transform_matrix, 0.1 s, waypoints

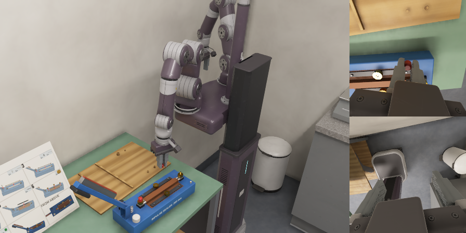R 303 -279 252, 0 0 -100, 0 -100 0, 94. L 11 415 118, 1 0 -100, -33 -94 0, 15. Base. Camera -788 1408 1127, 51 -69 -51, -78 -62 5
right matrix: 1.000 0.000 -0.001 0.303 0.000 -1.000 0.000 -0.279 -0.001 0.000 -1.000 0.252; gripper: 0.094
left matrix: 0.942 -0.335 0.011 0.011 -0.335 -0.942 -0.004 0.415 0.012 0.000 -1.000 0.118; gripper: 0.015
base: 0.000 0.000 0.000

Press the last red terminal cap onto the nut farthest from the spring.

right matrix: 1.000 0.000 -0.001 0.304 0.000 -1.000 0.001 -0.279 -0.001 -0.001 -1.000 0.252
left matrix: 0.946 -0.325 -0.004 -0.018 -0.325 -0.946 -0.006 0.408 -0.001 0.007 -1.000 0.125; gripper: 0.000
base: -0.001 0.000 0.000
